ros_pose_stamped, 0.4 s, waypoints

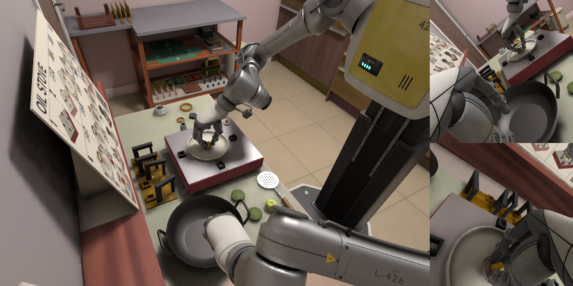R 534 -230 86, -1 -1 -100, 98 -22 0, 12, tips 16 35 134, 26 63 135, 6 62 136, -12 47 60. L 666 142 158, 0 -20 -98, 1 98 -20, 26, tips 15 -30 134, 25 -71 135, 7 -72 135, -11 -43 71. Base. Camera 799 350 699, -32 -64 -69, -90 44 1
right_pose: {position: {x: 0.5341, y: -0.2297, z: 0.0863}, orientation: {x: 0.781, y: 0.624, z: -0.005, w: 0.002}}
right_gripper: {position: 0.0118}
right_thumb: {thumb_x: 0.0159, thumb_y: 0.0348, thumb_z: 0.1344}
right_index: {index_x: 0.0255, index_y: 0.0635, index_z: 0.1355}
right_middle: {middle_x: 0.0063, middle_y: 0.0621, middle_z: 0.1357}
right_ring: {ring_x: -0.0116, ring_y: 0.0470, ring_z: 0.0599}
left_pose: {position: {x: 0.6663, y: 0.1415, z: 0.1578}, orientation: {x: -0.003, y: -0.995, z: 0.103, w: 0.002}}
left_gripper: {position: 0.0256}
left_thumb: {thumb_x: 0.0151, thumb_y: -0.0296, thumb_z: 0.1340}
left_index: {index_x: 0.0254, index_y: -0.0711, index_z: 0.1353}
left_middle: {middle_x: 0.0066, middle_y: -0.0716, middle_z: 0.1350}
left_ring: {ring_x: -0.0111, ring_y: -0.0433, ring_z: 0.0708}
base: {forward: 0.0000, left: 0.0000, turn_left: 0.000}

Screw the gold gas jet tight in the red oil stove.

right_pose: {position: {x: 0.5332, y: -0.2299, z: 0.0859}, orientation: {x: 0.491, y: 0.871, z: -0.002, w: 0.001}}
right_gripper: {position: 0.0222}
right_thumb: {thumb_x: 0.0158, thumb_y: 0.0312, thumb_z: 0.1344}
right_index: {index_x: 0.0256, index_y: 0.0689, index_z: 0.1354}
right_middle: {middle_x: 0.0063, middle_y: 0.0711, middle_z: 0.1357}
right_ring: {ring_x: -0.0115, ring_y: 0.0454, ring_z: 0.0670}
left_pose: {position: {x: 0.6661, y: 0.1408, z: 0.1582}, orientation: {x: -0.003, y: -0.995, z: 0.102, w: 0.002}}
left_gripper: {position: 0.0261}
left_thumb: {thumb_x: 0.0153, thumb_y: -0.0293, thumb_z: 0.1335}
left_index: {index_x: 0.0254, index_y: -0.0714, index_z: 0.1354}
left_middle: {middle_x: 0.0066, middle_y: -0.0718, middle_z: 0.1351}
left_ring: {ring_x: -0.0111, ring_y: -0.0433, ring_z: 0.0709}
base: {forward: 0.0000, left: -0.0002, turn_left: 0.000}
